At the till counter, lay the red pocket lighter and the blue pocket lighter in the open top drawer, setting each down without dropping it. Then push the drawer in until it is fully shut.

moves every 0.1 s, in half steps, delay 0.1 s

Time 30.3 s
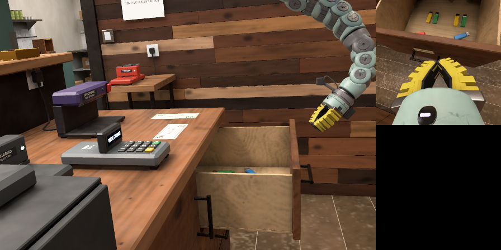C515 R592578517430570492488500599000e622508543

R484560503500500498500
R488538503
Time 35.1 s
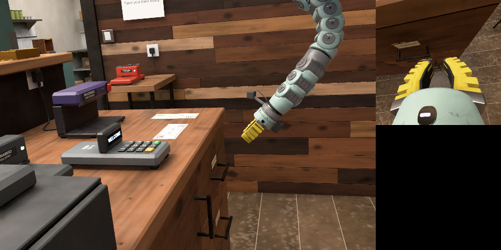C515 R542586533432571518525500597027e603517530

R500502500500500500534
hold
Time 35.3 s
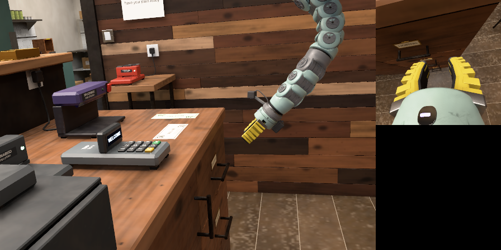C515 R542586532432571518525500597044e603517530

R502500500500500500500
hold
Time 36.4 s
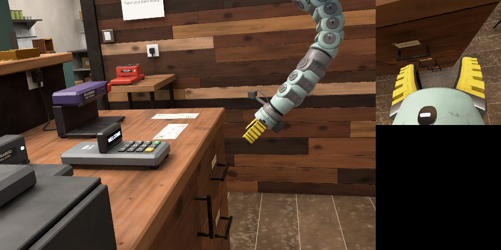C515 R543586532432571518525500597071e603517531

done
